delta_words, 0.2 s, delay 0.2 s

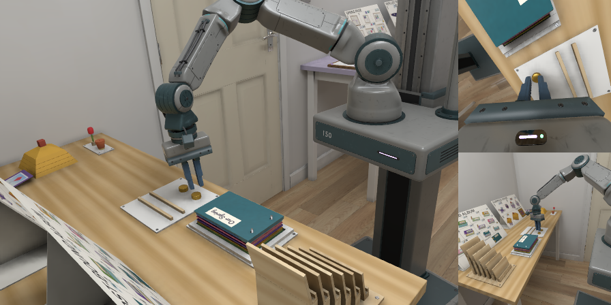R -127 462 853, 9 100 -2, -93 8 -35, 14. Base. Camera 515, -4 41 91, 100 9 0

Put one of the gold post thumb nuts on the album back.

R left 2 down 2 away 4 tipaway 1 ccw 3 tipleft 6 B500500500
